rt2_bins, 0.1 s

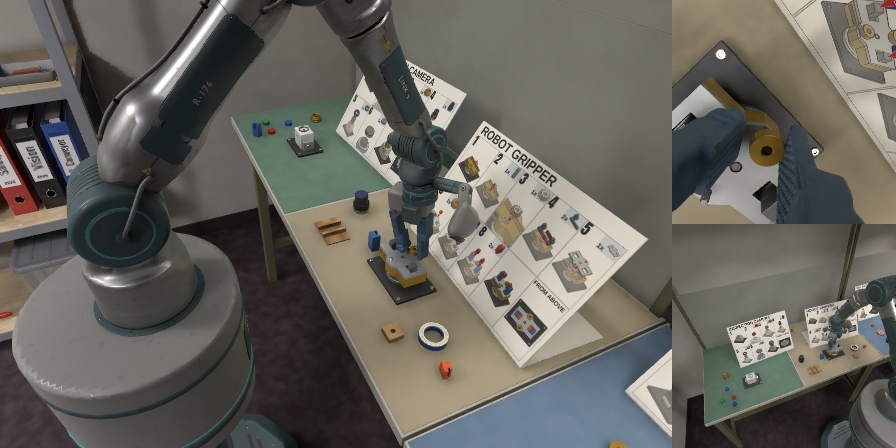R 551 -27 71, 7 -12 -99, 50 -86 14, 27. Base. Camera 102 -575 706, 33 70 -63, 91 -42 0

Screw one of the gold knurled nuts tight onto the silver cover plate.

0 129 128 135 128 128 128 178 128 128 128
